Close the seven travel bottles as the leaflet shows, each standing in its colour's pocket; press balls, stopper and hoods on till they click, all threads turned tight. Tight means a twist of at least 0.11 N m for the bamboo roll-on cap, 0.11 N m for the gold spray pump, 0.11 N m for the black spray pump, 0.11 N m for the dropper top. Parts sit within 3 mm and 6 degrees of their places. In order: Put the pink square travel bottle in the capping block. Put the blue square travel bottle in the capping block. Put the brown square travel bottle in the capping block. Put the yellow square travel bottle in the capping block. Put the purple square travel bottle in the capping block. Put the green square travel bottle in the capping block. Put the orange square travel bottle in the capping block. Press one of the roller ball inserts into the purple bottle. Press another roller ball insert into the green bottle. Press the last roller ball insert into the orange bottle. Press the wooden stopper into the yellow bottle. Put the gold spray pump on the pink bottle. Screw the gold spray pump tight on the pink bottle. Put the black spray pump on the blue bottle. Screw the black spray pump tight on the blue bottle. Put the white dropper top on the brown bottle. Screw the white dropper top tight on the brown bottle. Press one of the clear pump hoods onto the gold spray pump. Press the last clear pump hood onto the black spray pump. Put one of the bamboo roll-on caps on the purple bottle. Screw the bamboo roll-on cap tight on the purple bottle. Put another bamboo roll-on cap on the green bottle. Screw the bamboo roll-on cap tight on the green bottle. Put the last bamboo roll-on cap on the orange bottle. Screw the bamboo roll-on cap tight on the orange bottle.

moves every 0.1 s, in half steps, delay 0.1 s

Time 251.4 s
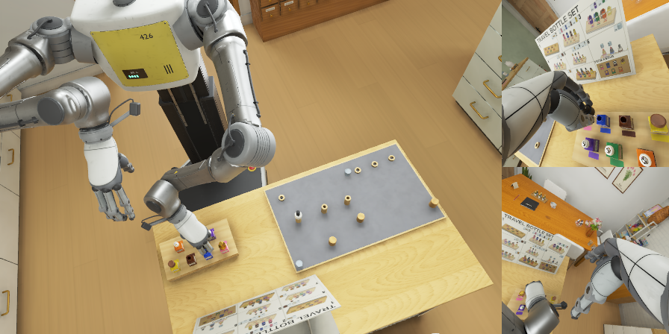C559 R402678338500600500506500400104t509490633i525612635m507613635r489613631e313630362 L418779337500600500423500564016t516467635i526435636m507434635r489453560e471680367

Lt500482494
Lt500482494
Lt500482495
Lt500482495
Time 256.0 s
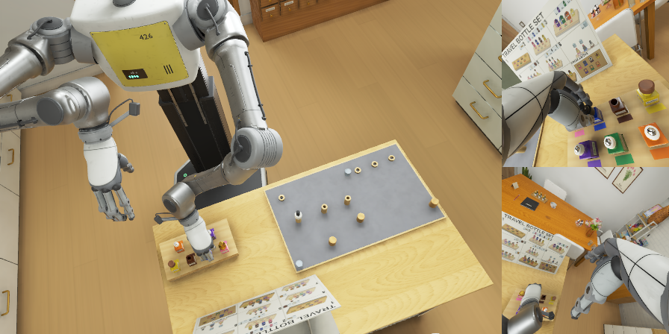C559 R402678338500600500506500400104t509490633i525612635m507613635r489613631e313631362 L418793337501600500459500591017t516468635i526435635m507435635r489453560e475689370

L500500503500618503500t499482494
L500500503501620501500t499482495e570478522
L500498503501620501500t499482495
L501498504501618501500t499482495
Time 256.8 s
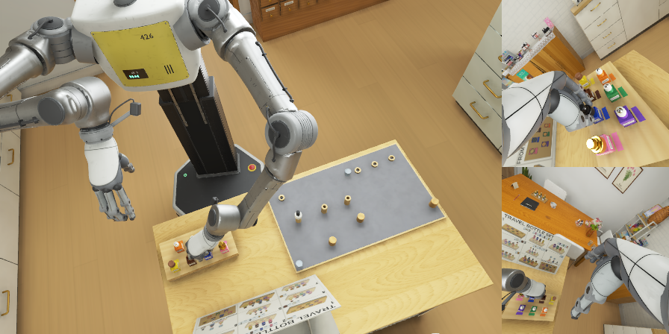C559 R402678338500600500505500400104t509490633i525612635m507613635r489613631e313631362 L418793337501600499595499532016t516467634i526435635m507435635r489453560e496684377

L503500503503616500500t499485496i498510497m500504499
L503500503503604500500t500494499i499504499m500502500
L500498503503582500500t500500499i500499500m500499500
L500500503503524500500t500501500
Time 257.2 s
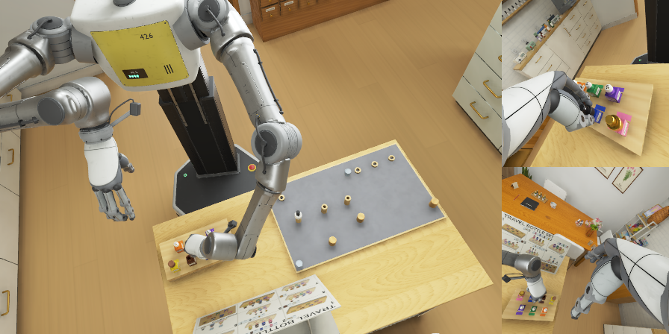C559 R402678338500600500506500400104t509490633i525612635m507613635r489613631e313630362 L418793337500600500590500457018t515468635i526434636m507434636r489453560e487691375

L500500503501464499500i500499500m500499500
L501498504501418499500m500499500
L501498504500394500500t500502500i500497500m500497500
L500498503499384501500t499504499i500494499m500494499r500501503
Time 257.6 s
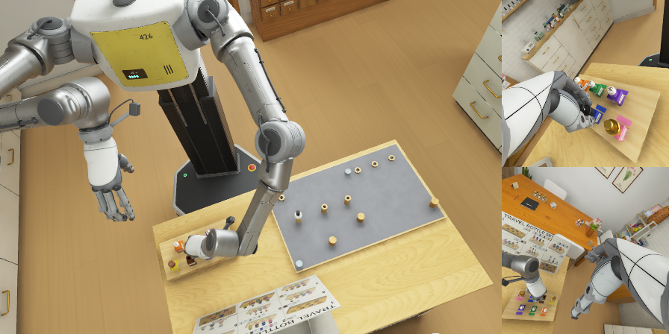C559 R402678338500600500506500400104t509490633i525612635m507613635r489613631e313630362 L418793337501600501599500485021t515470635i526433636m507432636r489453560e489691376

L499496501499382501500m500494499r500502506
L496494501499382501500t500501500i500497500m500497500r500503507e489446477
L496494501499382501500t500499500r500502506
L499496501497382500500t500498500m500501500r500501505
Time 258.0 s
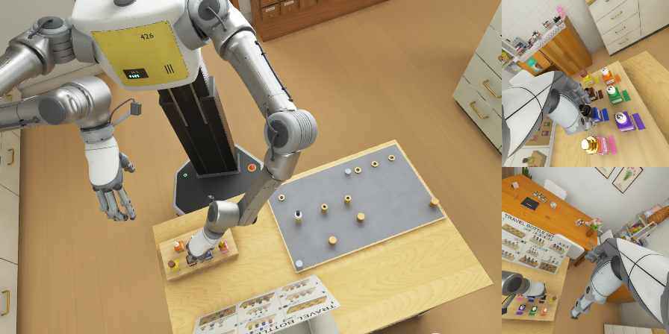C559 R402678338500600500505500400104t509490633i525612635m507613635r489613631e313630362 L418793337499600501577500564030t515473634i526427635m507426635r489456567e496682376

L500498503497382497500e459520486
L503500506499382496500
L504500507500382497500e446554493
L500500506500384497500e434554491
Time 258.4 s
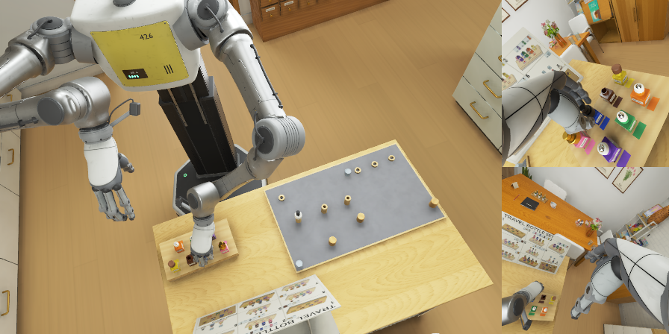C559 R402678338500600500506500400104t509490633i525612635m507613635r489613631e313630362 L418793337498600501504499600028t515471634i526427635m507427635r489457571e488684373

L496498504499386496500t500499500i500501500m500501500
L497498506500396494500t501496500i500505500m500504500e434554499
L497498506499414496500m500504500
L498498504500448497500t501496500i500505500m500504500
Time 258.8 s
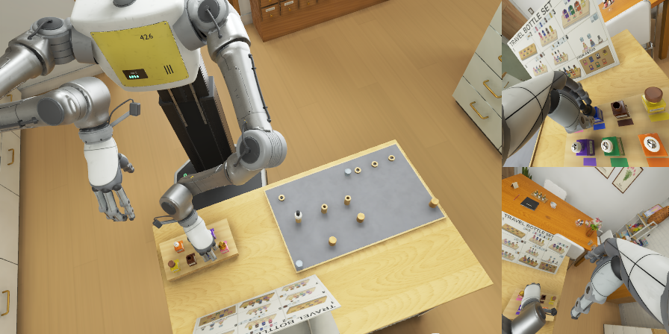C559 R402678338500600500506500400104t509490633i525612635m507613635r489613631e313631362 L418793337499600500434499575023t515469634i526430635m507429635r489457571e477695373

L500500506500480497500t500499500i500505500m500504500
L501498501t500501500i499500500m500504500
Lm500505500
L499498501500502500500m500505500
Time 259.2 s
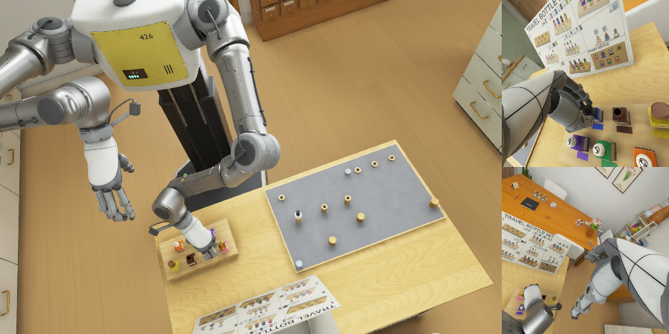C559 R402678338500600500506500400104t509490633i525612635m507613635r489613631e313630362 L418793337500600500423500564020t515470634i526432636m507434635r489457571e473698373

L499498501500526500500t501493499i500505499m499501499e509484495
L499498501500558500500t501488497i500507498m499502498r500500497
L500500500500588500500t501488497e545456496
L501498501500606500500t501488497i499507498m500504498r500500497e557448499
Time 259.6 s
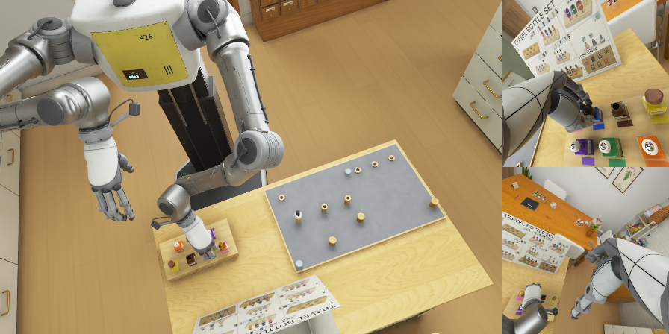C559 R402678338500600500506500400104t509490633i525612635m507613635r489613631e313631362 L418793337500600500443500582017t516468634i526433635m506435635r489457569e475695372

L501498501499616501500t501487497i499508498m500505498r500500497e561444503
L500498503500618503500t501486496i498509498m500506498r500500497
L500498503501618501500t501484495i498510497m500507497r500500497e558456512
L500498503501618501500t501484495r500499497
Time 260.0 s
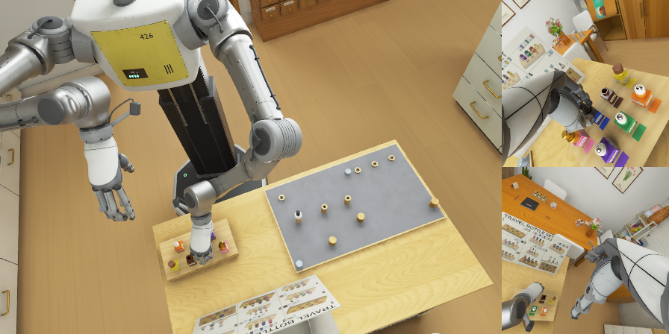C559 R402678338500600500506500400104t509490633i525612635m507613635r489613631e313630362 L418793337501600500520500598017t516467634i526433636m507435635r489457565e486685373

L500498503501618501500t501484495r500499497
L503500503503618503500t501484495r500499497
L504500502503618503500t501484496r500499498
L504500502501616501500t501484496r500499499
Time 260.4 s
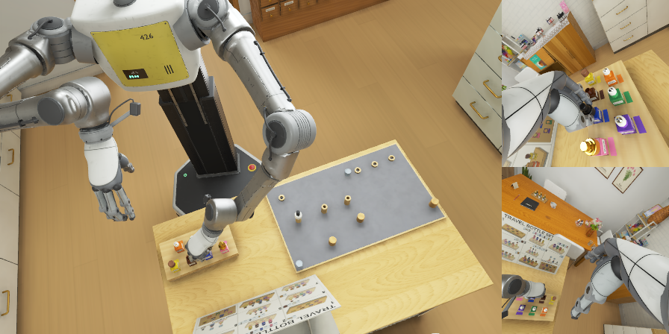C559 R402678338500600500505500400104t509490633i525612635m507613635r489613631e313631362 L418793337501600500586499551016t516467634i526434636m507435634r489455561e495682376

L503500503501616501500t501484495r500498499
L500500503503616500500t501487496i499508497m500505498
L499500501503604500500t500495498i499503499m500502499r500501500
L497498500503582500500t500501500i500499500m500499500
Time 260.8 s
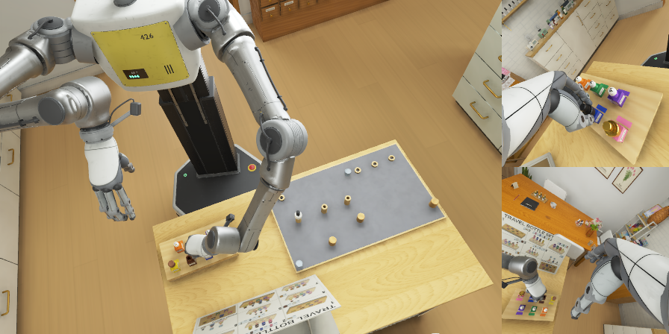C559 R402678338500600500505500400104t509490633i525612635m507613635r489613631e313630362 L418793337500600499596500471017t516467634i526434635m507435634r489453560e490689376

L499498501501524499500
L500498503501462499500i500499500m500499500
L501498504500416500500t500501500i500499500m500499500
L503498503500394500500t500502500i500497500m500497500
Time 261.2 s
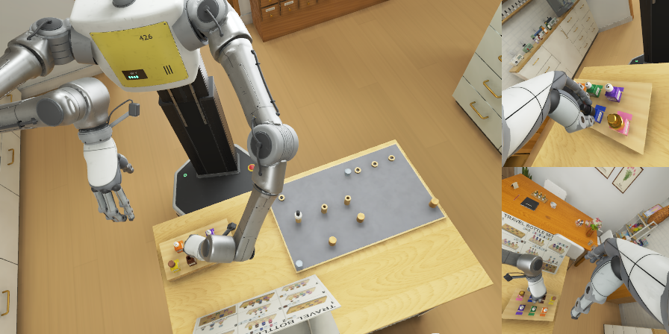C559 R402678338500600500506500400104t509490633i525612635m507613635r489613631e313630362 L418793337500600501595500468020t515469634i526432636m507433635r489455561e485691374

L501498501499384501500t499504500i500496500m500496500
L497496503499382501500t500503500
L494496503499382501500t500501500m500499500
L494496500499382501500t500499500i500499500m500499500r500500502
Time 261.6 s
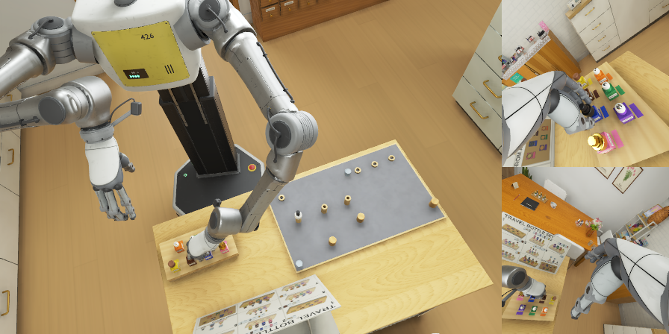C559 R402678338500600500505500400104t509490633i525612635m507613635r489613631e313631362 L418793337500600501589499546028t515473634i526428636m507429635r489455561e496685377

L497496500497382500500r500501506
L501498501499380499500m500498500r500501506e450506479
L501498504497380497500r500501506e441526481
L503500506499382496500e434542485
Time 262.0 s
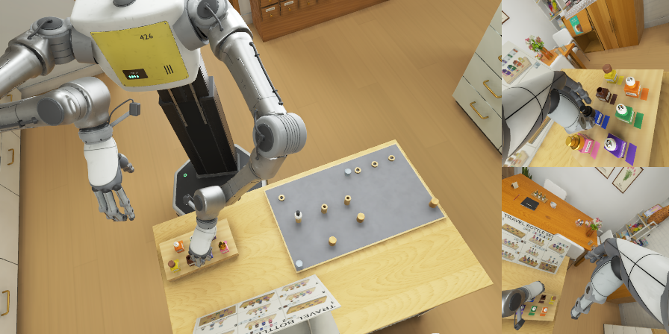C559 R402678338500600500505500400104t509490633i525612635m507613635r489613631e313630362 L418793336498600501525499597028t515472634i526427636m507428635r489456567e489680373

L500500506499382496500e434550491
L498498504499384496500t500498500i500502500r500500503e429556495
L497498506499396496500t501495500i500506500m500504501r500500502
L497498506500414497500t501495500e446542501
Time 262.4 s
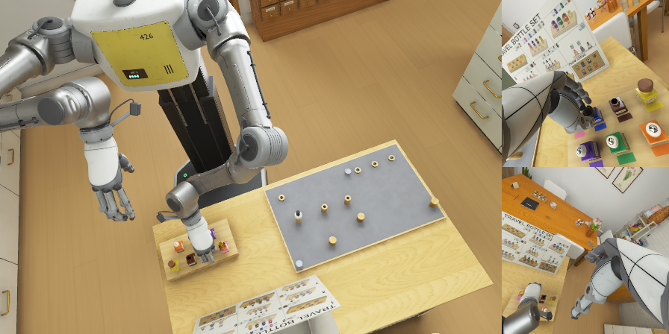C559 R402678338500600500506500400104t509490633i525612635m507613635r489613631e313630362 L418793336498600500447499584027t515471634i526428636m507428635r489457571e478689371

L498500504500448497500t501495500i500506500m500505500
L500498503500478497500t500501500i499501500m500506500
Lt500501500m500506500
Lt501494499i499504499m500501499
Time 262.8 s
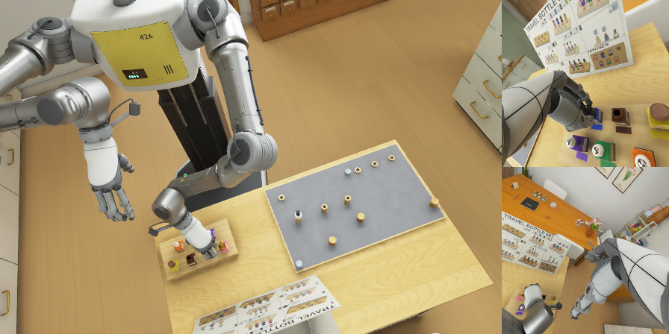C559 R402678338500600500506500400104t509490633i525612635m507613635r489613631e313630362 L418793337499600500423499563020t515470635i526433636m507434636r489457571e471695371

L499500501499502499500t502486497i499507498m500502498r500500498
L499500501500526500500t502486496r500500497
L499498501500556500500t501486496i499508498m500505498r500500497e527474497
L501498501500584500500t501485495i499509497r500500497
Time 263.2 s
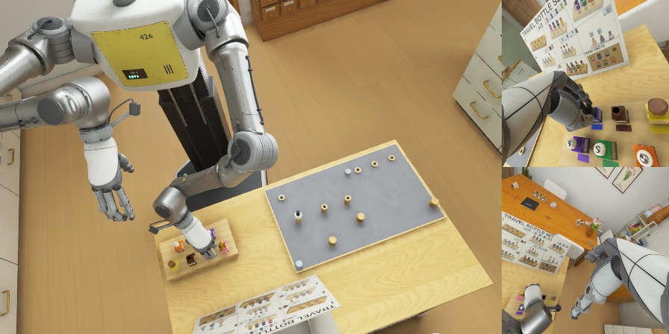C559 R402678338500600500506500400104t509490633i525612635m507613635r489613631e313630362 L418793337500600500431500572018t516467634i526433636m507433635r489456569e472694371

L501500501500604500500t501484495i499511497m499506497r500500497e554452499
L501500501500614500500t502483495m499507497r500500497e561448503
L501498501500618503500t502483495r500500497
L501500504501618501500t502483495r500499497
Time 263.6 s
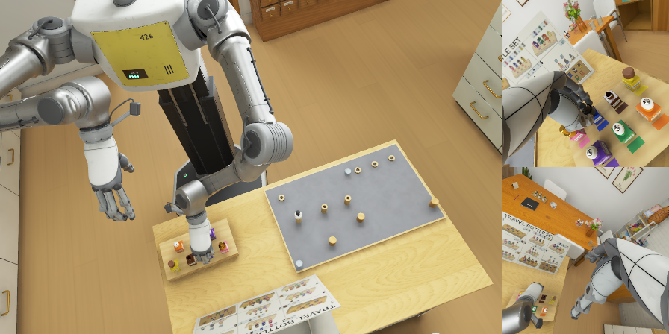C559 R402678338500600500506500400104t509490633i525612635m507613635r489613631e313631362 L418793336501600500497500600016t516466634i527433636m506435635r489456565e481685371

L503500503501618501500t502483495i497511496m500505498r500499497
L500500503501618501500t502483495
L501500504503620503500t502483495r500499498
L503500503503618503500t502483495
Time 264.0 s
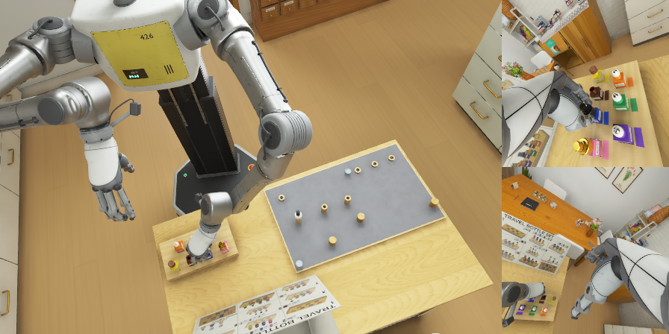C559 R402678338500600500506500400104t509490633i525612635m507613635r489613631e313631362 L417793337501600500572500569016t516467634i526433636m506435635r489455562e493680374

L507502502501618501500t502482495r499498499
L504500502501616501500t502482495
L500500503503616500500t501485496i499510497m500504498r500499500
L499500501503604500500t500494498i499504499m500502499r500501500
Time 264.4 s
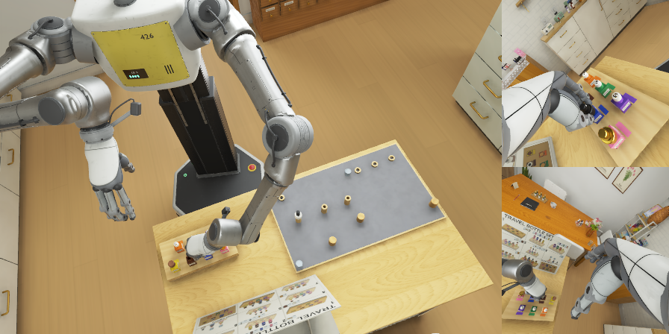C559 R402678338500600500505500400104t509490633i525612635m507613635r489613631e313631362 L418793337500600499600500493016t516466634i526433636m506435635r489453560e494688377

L499500501503586500500t500501500i499500500m500501500r501501500
L500500503501530499500m500499500
L500498503501468499500t500501500i500499500
L503498503500420500500m500498500
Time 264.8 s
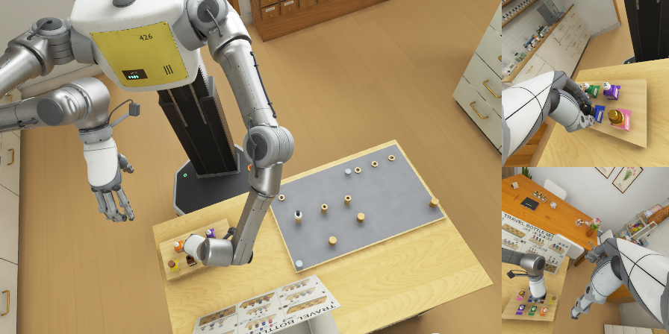C559 R401678338500600500506500400104t509490633i525612635m507613635r489613631e313630362 L418793337500600500589500454020t515469634i525432636m506434635r490454560e482692373

L503498503500396500500t500502500i500498500m500497500
L503496503499386501500t500503500i500496500m500496500
L497496503499382501500m500497500
L496496501499382501500t500501500
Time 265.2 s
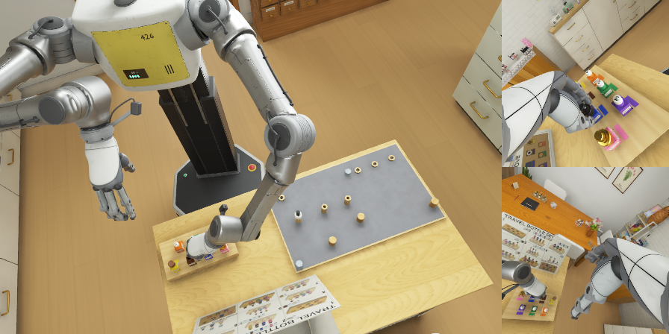C559 R402678338500600500506500400104t509490633i525612635m507613635r489613631e313630362 L419793337500600501597499524026t515471634i525429636m506430635r490454560e495688378

L494496500499382501500i500499500r500501502
L497496500497382500500m500499501r500501506
L500496503497380500500r500501506e459520486
L503498506499382499500m500499500r500501506
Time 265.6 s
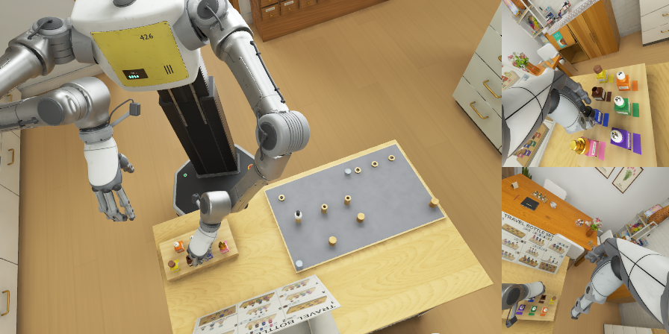C559 R402678338500600500505500400104t509490633i525612635m507613635r489613631e313631362 L417793336498600501547500588028t515472634i525427636m506428635r490455564e491679373

L504500507500382497500r500501504e448556494
L501500504499382496500r500501503e431556491
L497500503500384494500t500498500i500503499m500501500r500500503
L496498504500396494500t501495500i500506499m500504500e434556499
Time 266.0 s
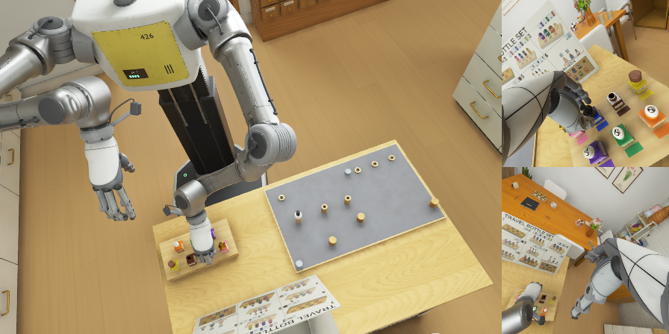C559 R402678338500600500506500400104t509490633i525612635m507613635r489613631e313630362 L418793337498600500465499594028t515472634i525427636m506428635r490457570e483689372

L498498504500412497500t501495500i500506500m500505500
L498498504500444497500t501495500m500505500e459526500
L501498504500476497500t500500499i500499500m500505500
Lm500502500
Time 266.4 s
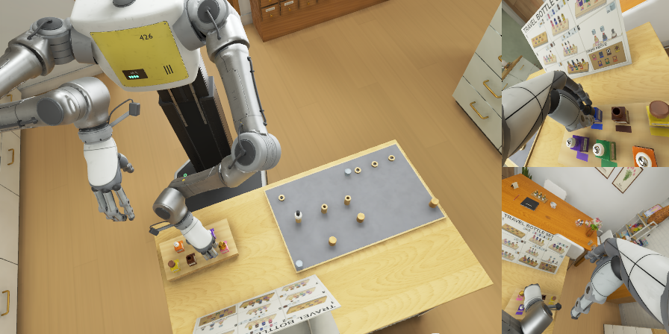C559 R402678338500600500506500400104t509490633i525612635m507613635r489613631e313631362 L418793337499600500424499565019t515468635i525432636m506433636r490456572e473698373

Lt501493498i500505499m500502499r500500499
Lt501485497i499508498m500504498r500500497
L499498501499524499500t501487498
L499498501499554499500t501487497i499507498m500505498r500500497
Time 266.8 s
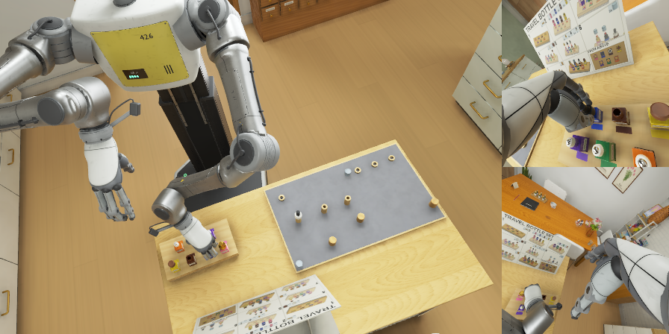C559 R402678338500600500506500400104t509490633i525612635m507613635r489613631e313630362 L418793337500600500424500565017t516467634i526433636m506434635r490456569e472698373

L501500501500584500500t501487496m500505497r500500497e545458496
L501500501501606501500t501485496i499508498m500506497r499500497
L501500501501616501500t501484495i498509497m500507497r499500497e562444502
L501500501500618503500t501483495i498510497r500499497e561446506
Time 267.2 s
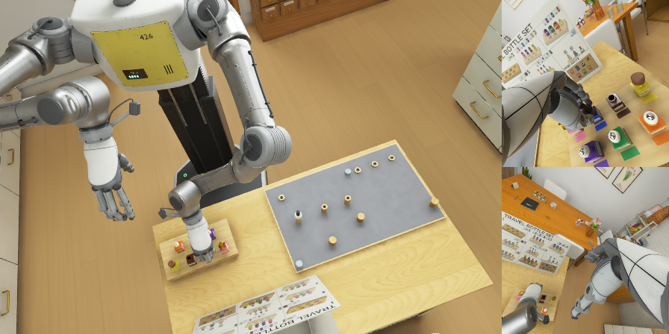C559 R402678338500600500506500400104t509490633i525612635m507613635r489613631e313631362 L418793337501600500477500597017t516466634i526433636m507434635r489456566e480691372

L501500501500618503500t501483495r500499497
L501498501501618501500t501483495r500499497
L500498503501618501500t501483495
L500500503501618501500t501483495r500499498
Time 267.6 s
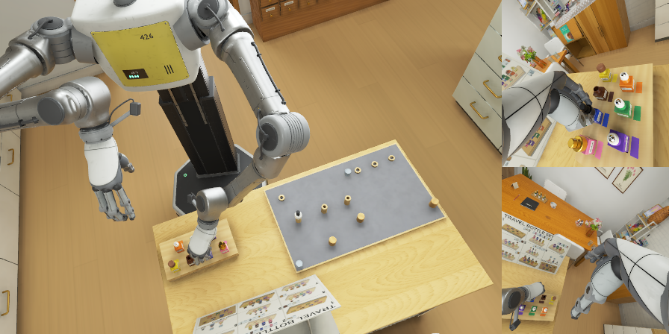C559 R402678338500600500506500400104t509490633i525612635m507613635r489613631e313631362 L418793337501600500556500583016t516466634i526433636m507434635r489455562e491681374

L503500503501618501500t501483495
L506500503501618501500t501483495r500499499
L503502503501618501500t501483495
L500500503504616502500t501485496i499508498m500506498
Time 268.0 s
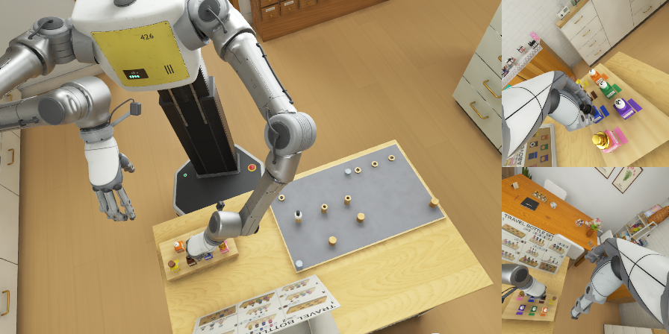C559 R402678338500600500505500400104t509490633i525612635m507613635r489613631e313631362 L418793337501600499599499513016t516466634i526433636m507434635r489454560e496686377

L499500501503604500500t500494498i500503499m500502499
L499500501503586500500t500501500i499500500m500500499
L500500503501530499500i499500500m500499500
L500498503501468499500t500501500i500499500
